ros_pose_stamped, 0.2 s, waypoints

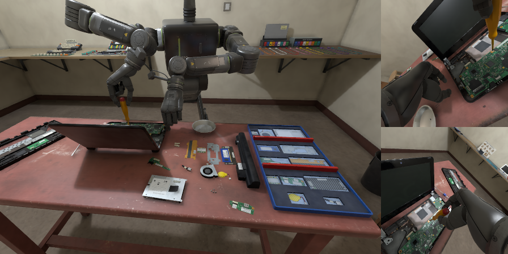R 490 -324 141, 11 -2 -99, 12 -99 3, 7, tips 15 31 124, 15 61 126, 7 45 63, -10 43 56, -22 41 51. L 521 -161 44, 0 0 -100, -94 34 0, 9, tips 15 -30 125, 15 -64 126, 6 -43 75, -10 -40 66, -21 -39 60. Base. Camera 1098 -164 399, -83 12 -54, 16 99 -2
right_pose: {position: {x: 0.4899, y: -0.3241, z: 0.1409}, orientation: {x: 0.997, y: 0.060, z: 0.055, w: 0.013}}
right_gripper: {position: 0.0074}
right_thumb: {thumb_x: 0.0149, thumb_y: 0.0306, thumb_z: 0.1242}
right_index: {index_x: 0.0154, index_y: 0.0610, index_z: 0.1258}
right_middle: {middle_x: 0.0067, middle_y: 0.0451, middle_z: 0.0628}
right_ring: {ring_x: -0.0100, ring_y: 0.0432, ring_z: 0.0559}
right_little: {little_x: -0.0220, little_y: 0.0415, little_z: 0.0513}
left_pose: {position: {x: 0.5212, y: -0.1605, z: 0.0439}, orientation: {x: -0.574, y: 0.819, z: 0.001, w: 0.001}}
left_gripper: {position: 0.0092}
left_thumb: {thumb_x: 0.0154, thumb_y: -0.0296, thumb_z: 0.1247}
left_index: {index_x: 0.0150, index_y: -0.0643, index_z: 0.1258}
left_middle: {middle_x: 0.0063, middle_y: -0.0434, middle_z: 0.0747}
left_ring: {ring_x: -0.0097, ring_y: -0.0402, ring_z: 0.0664}
left_little: {little_x: -0.0208, little_y: -0.0392, little_z: 0.0597}
base: {forward: 0.0000, left: 0.0000, turn_left: 0.000}

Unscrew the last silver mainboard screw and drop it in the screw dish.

right_pose: {position: {x: 0.4894, y: -0.3253, z: 0.1394}, orientation: {x: 0.950, y: 0.308, z: 0.056, w: -0.002}}
right_gripper: {position: 0.0000}
right_thumb: {thumb_x: 0.0160, thumb_y: 0.0404, thumb_z: 0.1221}
right_index: {index_x: 0.0169, index_y: 0.0509, index_z: 0.1231}
right_middle: {middle_x: 0.0066, middle_y: 0.0451, middle_z: 0.0632}
right_ring: {ring_x: -0.0102, ring_y: 0.0425, ring_z: 0.0565}
right_little: {little_x: -0.0216, little_y: 0.0415, little_z: 0.0513}
left_pose: {position: {x: 0.5207, y: -0.1610, z: 0.0439}, orientation: {x: -0.574, y: 0.819, z: 0.001, w: 0.001}}
left_gripper: {position: 0.0093}
left_thumb: {thumb_x: 0.0154, thumb_y: -0.0292, thumb_z: 0.1243}
left_index: {index_x: 0.0147, index_y: -0.0642, index_z: 0.1258}
left_middle: {middle_x: 0.0061, middle_y: -0.0435, middle_z: 0.0742}
left_ring: {ring_x: -0.0098, ring_y: -0.0395, ring_z: 0.0658}
left_little: {little_x: -0.0211, little_y: -0.0392, little_z: 0.0590}
base: {forward: 0.0000, left: -0.0001, turn_left: 0.000}
